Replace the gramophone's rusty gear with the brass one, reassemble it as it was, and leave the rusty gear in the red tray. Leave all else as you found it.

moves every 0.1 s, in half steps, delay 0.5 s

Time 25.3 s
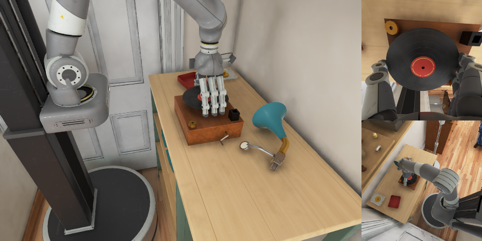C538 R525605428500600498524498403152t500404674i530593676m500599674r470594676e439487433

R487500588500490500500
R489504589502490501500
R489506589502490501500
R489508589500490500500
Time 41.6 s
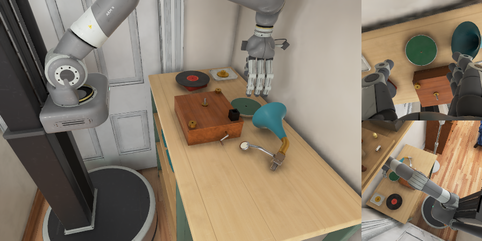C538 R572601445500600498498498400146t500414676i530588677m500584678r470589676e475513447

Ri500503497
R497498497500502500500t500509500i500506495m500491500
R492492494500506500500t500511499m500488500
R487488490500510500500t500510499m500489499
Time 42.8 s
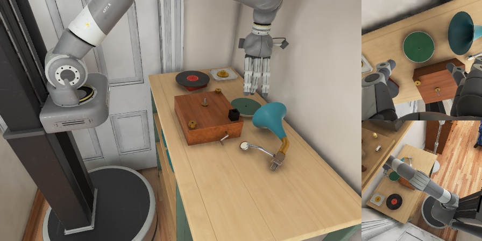C538 R568599441500600499485499401125t500423676i530624657m500571678r470624657e470509446

R469502475499526502500t500509499m500488500
R470502474500524500500t500509500m500488500
R468500473500524500500t500510500m500488500
R468500473500526500500t500510500m500488500
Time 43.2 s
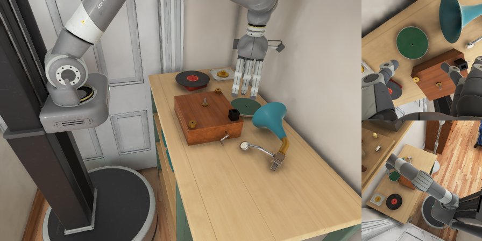C538 R561599436500600499467499405103t500430676i530624657m500557678r470624657e465504445

R470502474500526500500t500510500m500488500
R470502474499524502500t500512500m500495500
R468502473499524502500t500512500m500495500
R468502475500526500500t500512500m500497500
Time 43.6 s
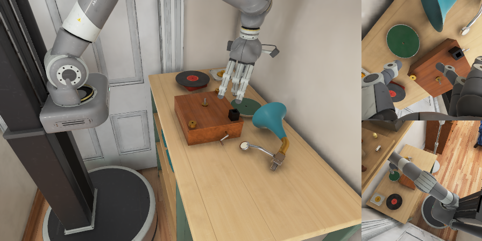C538 R554599429500600499447499415077t500441676i530624657m500542678r470624657e461500445

R468502473500526500500t500512500
R470500474500524500500t500512500m500498500
R470502474500524500500t500501500m500497500
R469502475500526500500t500504499i500498502m500489498r500497503
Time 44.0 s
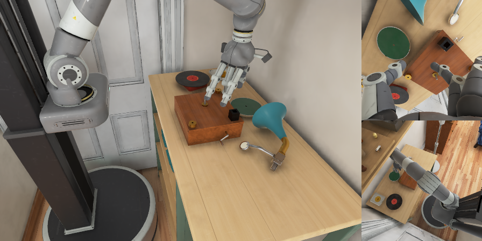C538 R548599424499600499434499425057t500451676i530624657m500532678r470624657e456497444

R470502474499526502500t500501500i500500499m500499500r500501500
R470502474499524502500t500507499i500499501m500493498r500498502
R470500474500524500500t500502500i500501498m500505501r500501499
R468500473500526500500t500502500i500503498m500499500
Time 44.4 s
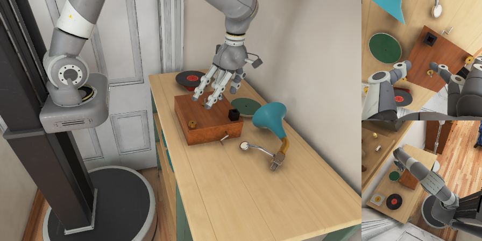C538 R540600418500600500419500442041t500465676i530624657m500529678r470624657e451494442

R468502475500526500500t500502500i500504497m500506501r500504496
R469502475500526500500t500502501
R470502474499524502500i500502498
R468502473499524502500r500505496
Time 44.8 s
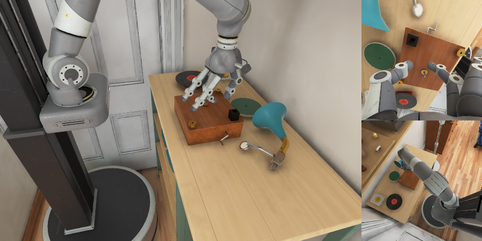C538 R534600413500600500410499456033t500467675i530622660m500523677r470623659e447492441

R470502474498526499500
R470504474500526500500i500502498r500503497
R470506474500524500500
R470508474500524500500
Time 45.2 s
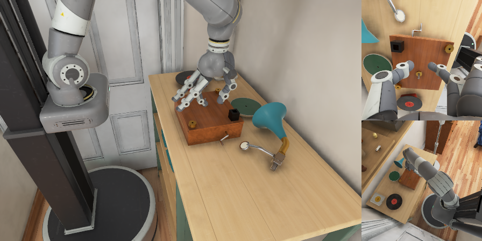C538 R527601407500600500403500476035t500469676i530625657m500528678r470622660e443490439

R471510476499524502500
R475510478499522502500
R480512482500518500500
R482510486500514500500
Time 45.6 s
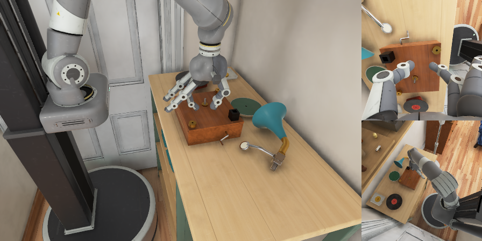C538 R519602400500600500400500497036t500470676i530623659m500529678r470625657e439488437

R486508487500510500500
R492506494500506500500
hold
R498500499
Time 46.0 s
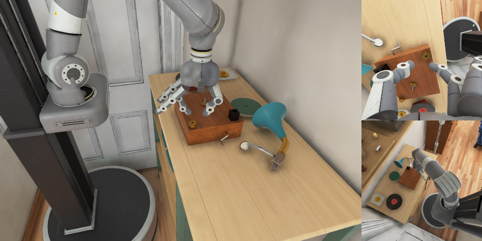C538 R514604396500600500401500514036t500470676i530623659m500529678r470625657e438487436

hold
hold
hold
hold
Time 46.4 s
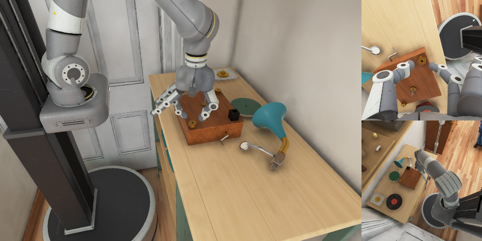C538 R512605394500600500402500519036t500470676i530623659m500529678r470625657e437487436

hold
R500516500
R499532502
R500532500498500499500
R500522500
R500512500
R500504500
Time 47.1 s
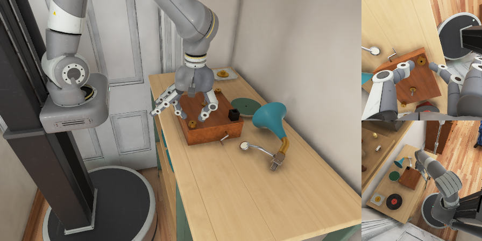C538 R512606394500600500402500519036t500470676i530623659m500529678r470625656e438487436

hold
hold
R529498513t500501499i500502498
R553496519t500501500i500503497m500499501
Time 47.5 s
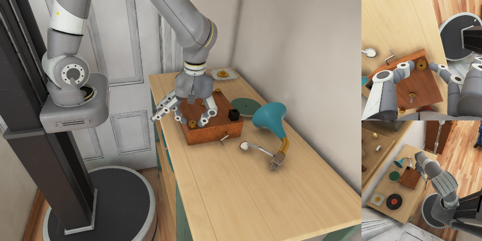C538 R512612394500600499402500519036t500470676i530623659m500529678r470625656e441489438

R530498502
R498498475m500492499
R494498456m500489498
R497500453m500487497
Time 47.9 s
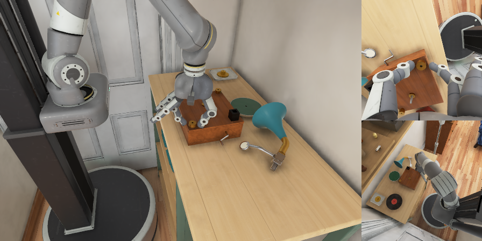C538 R512612394500600499402501519036t500470676i530623659m500529678r470625656e443489439

R464500477m500483497
R426498504m500482496
R447498525m500493499
R496500533m500502501
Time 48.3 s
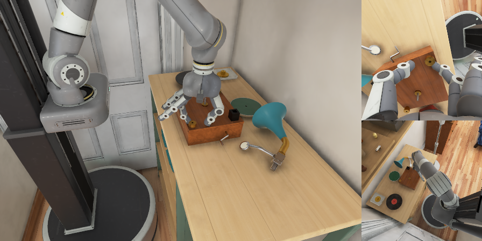C538 R516611394500600500402500519044t500471676i530622659m500538680r470625656e446491439

R509504548m500506501
R499502550t500506498
R533500519t500508498
R574500487t500508497
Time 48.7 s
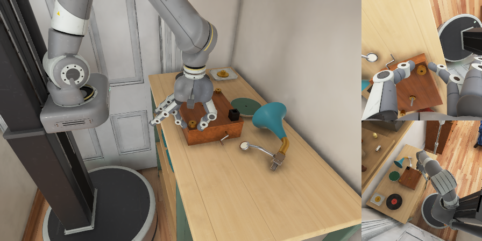C538 R507611390501600499402501519031t500468677i530622659m500522677r470625656e437487435

R553504474t500503499
R502502466t500499500
R489498451m500493499
R498500451m500490499
